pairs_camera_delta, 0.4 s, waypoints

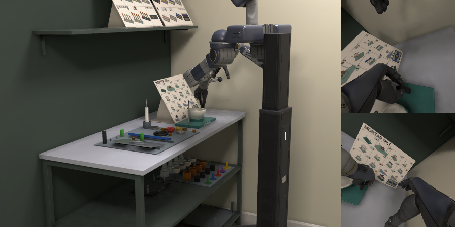R 327 -240 3004, 1 98 20, -79 -12 60, 96, tips 15 -12 123, 21 106 124, 4 106 125, -13 107 122, -28 104 102. L 209 -63 2969, 2 97 23, 21 22 -95, 13, tips 15 -33 124, 24 -60 125, 6 -62 125, -10 -43 56, -22 -42 50. Base. Camera 644, -1 -98 -20

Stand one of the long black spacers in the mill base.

R: position x=+0 y=+0 z=+0 | L: position x=+0 y=+10 z=+2 rotation rx=+0.1 ry=+0.0 rz=+0.0 grip=-13 thumb thumb_x=+1 thumb_y=-10 thumb_z=-3 index index_x=-2 index_y=+7 index_z=-2 middle middle_x=-1 middle_y=+7 middle_z=-3 ring ring_x=-1 ring_y=+0 ring_z=+0 little little_x=+0 little_y=+0 little_z=+0 | base forward=+0 left=+0 turn_left=+0.0
